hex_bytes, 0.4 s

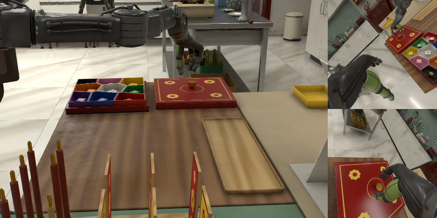R 78 398 1384, -1 100 -1, 67 1 74, 47, tips 15 15 125, 24 77 126, 6 78 125, -10 40 66, -21 39 60. L -264 221 1590, 0 100 0, -100 0 4, 96, tips 15 12 123, 21 -106 124, 4 -106 125, -13 -107 122, -28 -104 102. Base. Camera 495, 0 37 93, 100 1 0

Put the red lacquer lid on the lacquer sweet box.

73D8838BE7FD7F980D8398008008008008008008008008008008008008008008007FC802801800800800000800800800800800800800800800800800800800800800800800800
